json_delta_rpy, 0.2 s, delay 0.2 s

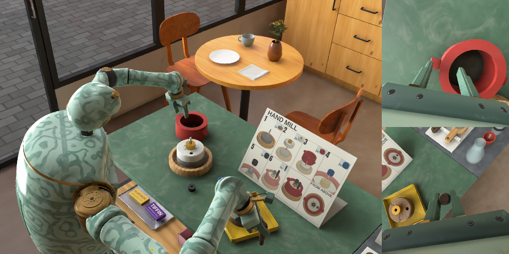R 580 -339 990, 54 -12 -83, -20 -98 1, 21. L 556 524 848, 22 14 -97, 53 -85 0, 53. Base. Camera 115 -1107 2034, 23 77 -60, 96 -29 0

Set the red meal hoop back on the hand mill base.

{"right": {"grip": 0.00}}
